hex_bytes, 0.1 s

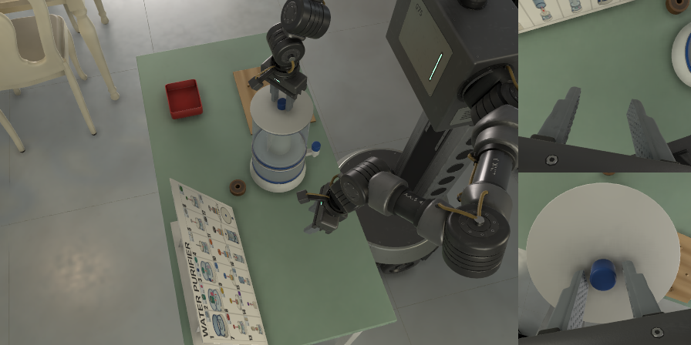R 60 1010 779, 1 100 1, -76 0 65, 38. L 134 1136 499, -33 94 9, 26 0 97, 51. Camera 2077, 0 87 49, 100 0 0

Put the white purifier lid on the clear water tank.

78E87977F8098077FF4B88008008008008008008A6
